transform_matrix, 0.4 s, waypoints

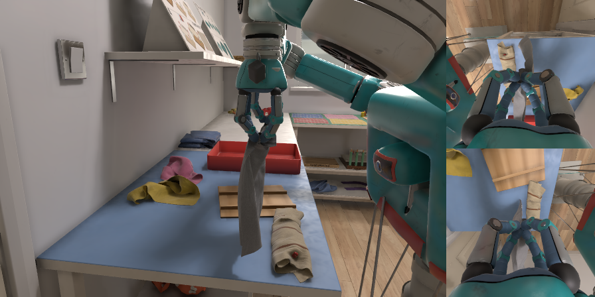R 399 -68 262, 1 1 -100, -67 74 0, 3, tips 0 -9 120, 9 0 119, 0 8 120, -3 0 117. L 410 127 263, -1 1 -100, 75 67 0, 6, tips 0 9 119, 9 0 119, 0 -10 120, -8 0 119. Base. Camera 405 646 371, 12 -96 -24, -99 -13 0
right matrix: -0.741 -0.671 0.008 0.399 -0.671 0.741 0.007 -0.068 -0.011 -0.001 -1.000 0.262; gripper: 0.003; thumb: 0.000 -0.009 0.120; index: 0.009 0.000 0.119; middle: 0.000 0.008 0.120; ring: -0.003 0.000 0.117
left matrix: -0.666 0.746 -0.006 0.410 0.745 0.667 0.008 0.127 0.010 0.001 -1.000 0.263; gripper: 0.006; thumb: 0.000 0.009 0.119; index: 0.009 0.000 0.119; middle: 0.000 -0.010 0.120; ring: -0.008 0.000 0.119
base: 0.000 0.000 0.000

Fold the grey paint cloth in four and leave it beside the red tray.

right matrix: -0.741 -0.671 0.008 0.399 -0.671 0.741 0.006 -0.068 -0.010 -0.001 -1.000 0.263; gripper: 0.000; thumb: 0.000 0.005 0.110; index: -0.013 0.000 0.104; middle: 0.000 -0.014 0.103; ring: 0.013 0.000 0.105
left matrix: -0.673 0.739 -0.004 0.411 0.739 0.673 0.007 0.127 0.008 0.001 -1.000 0.264; gripper: 0.000; thumb: 0.000 -0.005 0.110; index: -0.013 0.000 0.104; middle: 0.000 0.013 0.104; ring: 0.014 0.000 0.104
